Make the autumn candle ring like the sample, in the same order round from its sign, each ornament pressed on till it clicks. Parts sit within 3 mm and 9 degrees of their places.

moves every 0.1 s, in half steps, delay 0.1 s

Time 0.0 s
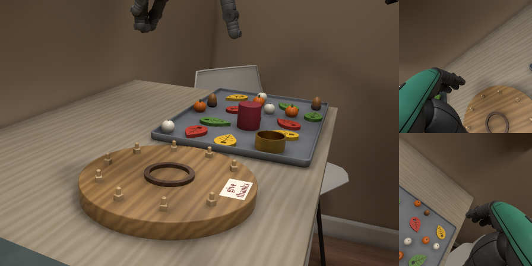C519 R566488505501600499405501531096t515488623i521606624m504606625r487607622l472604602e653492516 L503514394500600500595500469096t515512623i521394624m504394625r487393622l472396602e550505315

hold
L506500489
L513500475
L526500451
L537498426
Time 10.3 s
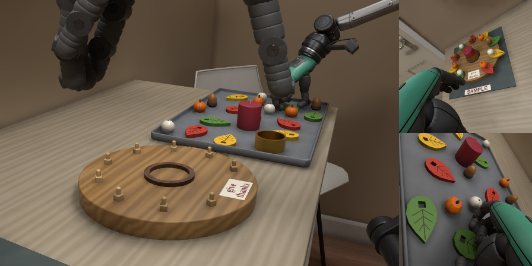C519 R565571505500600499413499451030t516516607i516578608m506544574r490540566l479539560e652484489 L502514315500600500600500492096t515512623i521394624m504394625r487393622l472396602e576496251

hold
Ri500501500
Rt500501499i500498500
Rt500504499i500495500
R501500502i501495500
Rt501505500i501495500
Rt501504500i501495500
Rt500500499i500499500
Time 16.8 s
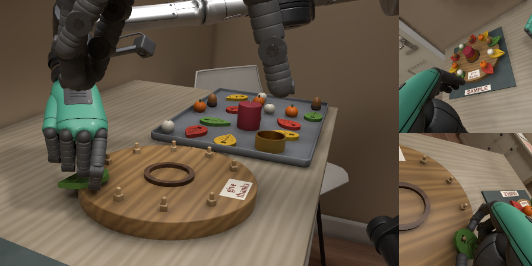C519 R472564381501600499530499405023t516520607i517572608m506545563r490543556l478541551e538505432 L502514315500600500600500492096t515512623i521394624m504394625r487393622l472396602e576496251

R500506500t500510497i501490497
R500504500t500504499i501496499
Rt500499500i500501500
R498502501t500498500
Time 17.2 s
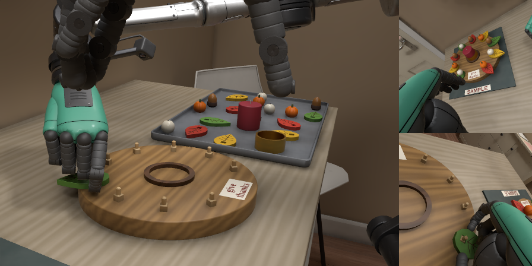C519 R472565381501600499530499405023t516521607i517572608m506545563r490543556l478541551e538505431 L502514315500600500600500492096t515512623i521394624m504394625r487393622l472396602e576496251

R499498503t500497500i500502500
R503484507t499497500i499503500
R508470514t499496501i499506500m500500501r500499501l500500501
R520462537500498500500t499498501i499504500m500499505r500498504e502486573
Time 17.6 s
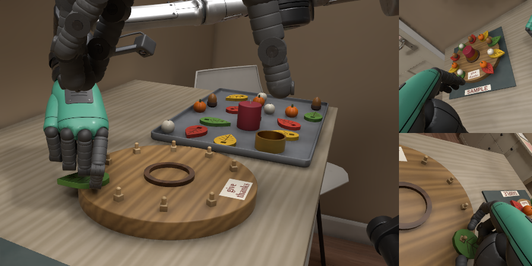C519 R473563382501600500530499405028t516517607i516575608m506545563r490543556l478541551e538505433 L502514315501600500600499492096t515512623i521394624m504394625r487393622l472396602e576496251

R534464562499496498500t500499500m500498507l501498505e511486595
R542470582499494498500m500499507r500499506l501499503e524492607
R546474591500492500500m500500506l501498504e532496604
R550480596500492500500r500500504l501498503e538494599
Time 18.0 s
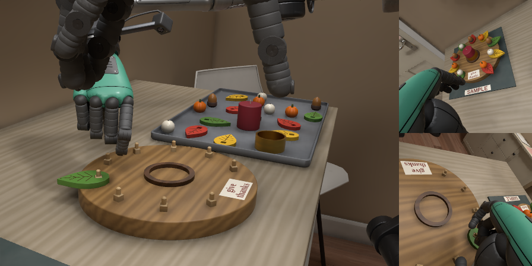C519 R480556396501600500533500406030t516516607i516578608m506543571r490541562l478540555e540503452 L502514315501600500600500492096t515512623i521394624m504394625r487393622l472396602e577496251

R550484596499494498500
R551486598499494498500m500500501r500500502l500500502
R551488598501492497500
R549490599501492497500r500499501
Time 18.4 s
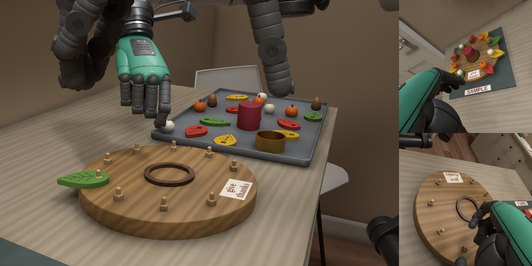C519 R490553416500600500538500407030t516516607i516578608m506543574r490541565l479538558e550502472 L502514315500600500600500492096t515512623i521394624m504394625r487393622l472396602e576496251

R549492599499492498500l500501501e556490561
R549492599500492500500e558486558
R551492598500492500500e555486551
R551496598501492497500
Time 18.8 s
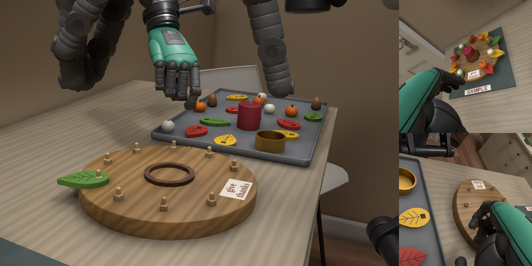C519 R501551437500600500543500410030t516516607i516578608m506543574r490540566l479539560e562500485 L502514315501600500600499492096t515512623i521394624m504394625r487393622l472396602e576496251

R551498598501494497500
R548498597500494500500
R549500599500492500500
R549502599501492497500
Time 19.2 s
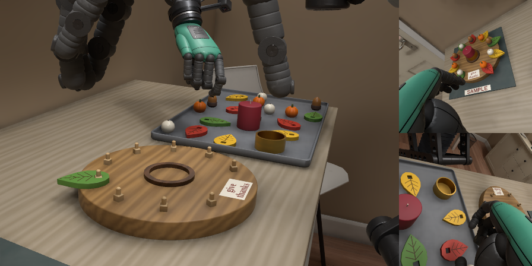C519 R512550458500600499548500412030t516516607i516578608m506543574r490540566l479539560e575498494 L502514315500600500600500492096t515512623i521394624m504394625r487393622l472396602e576496251

R550506596501492497500
R550510596500492500500
R548514595500494500500
R545524589502494499500
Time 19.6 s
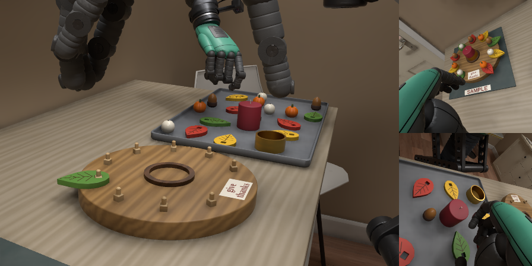C519 R522552479500600499552499415030t516516607i516578608m506543574r490540566l479539560e586497499 L502514315500600500600500492096t515512623i521394624m504394625r487393622l472396602e576496251

R542536580502494499500
R529540555
R513538527502498499500
R504524509
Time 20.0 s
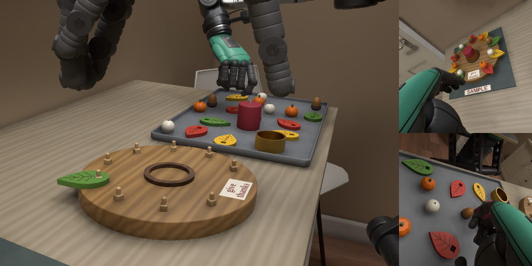C519 R530560493500600499555499416030t516516607i516578608m506543574r490540566l479539560e592497501 L502514316500600500600500492096t515512623i521394624m504394625r487393622l472396602e576496251

hold
R502500499500500500500
hold
hold
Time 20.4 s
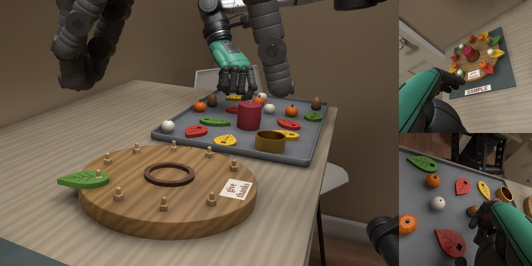C519 R530562494500600500555499417030t516516607i516578608m506543574r490540566l479539560e592497501 L502514315500600500600500492096t515512623i521394624m504394625r487393622l472396602e576496251

R500504500500504500500
R500510500500510500500
R500520500500512500500e498496501
R502530499500512500500
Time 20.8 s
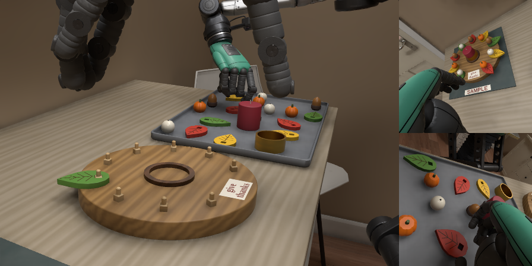C519 R530563494500600500551499414030t516516607i516578608m506543574r490540566l479539560e593497501 L502514315500600500600500492096t515512623i521394624m504394625r487393622l472396602e576496251

R502532499
R503530501t500502500i500498500
R500518500t501505500i501495500
R500508500
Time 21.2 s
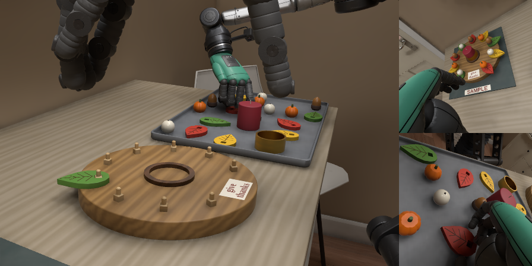C519 R530570494500600499548499412029t516517607i516577608m506543574r490540566l479539560e592498501 L502514315500600500600500492096t515512623i521394624m504394625r487393622l472396602e576496251

Rt501505499i501495500
R501502502500502500500i500495500
Rt500499500i500499500
R500502500500500500500t500503499i501495498m500500498r500501499l500500498
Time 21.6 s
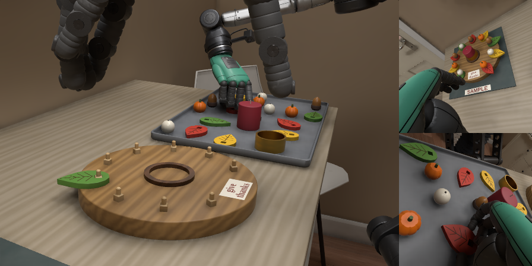C519 R530570494500600499547499412023t517521607i517573608m506543574r490540566l479539560e592498501 L502514315500600500600500492096t515512623i521394624m504394625r487393622l472396602e576496251

R500500500t500508498i501492497m500500497r500500497
R500488500t500510497i501490497m500500497l501500497
R499470498t500508498m500500497r500500497
R500446489t501506499i501494499m500500497r500500497l501501498
